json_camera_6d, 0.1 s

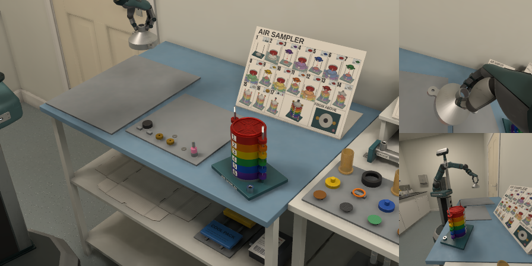R -208 -384 1987, 1 74 67, 95 -22 22, 21, tips 15 27 124, 21 64 125, 4 64 125. Base. Camera 1085, -6 -83 -56
{"arm": {"position": [-0.208, -0.384, 1.987], "rotation": [-0.313, -0.634, 0.707, 0.950, -0.219, 0.225], "gripper": 0.021, "thumb": [0.015, 0.027, 0.124], "index": [0.021, 0.064, 0.125], "middle": [0.004, 0.064, 0.125]}, "base": [0.000, 0.000, 0.000]}

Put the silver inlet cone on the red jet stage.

{"arm": {"position": [-0.209, -0.385, 1.987], "rotation": [-0.315, -0.635, 0.706, 0.949, -0.220, 0.225], "gripper": 0.006, "thumb": [0.017, 0.052, 0.116], "index": [0.020, 0.048, 0.119], "middle": [0.004, 0.054, 0.121]}, "base": [0.000, 0.000, -0.083]}
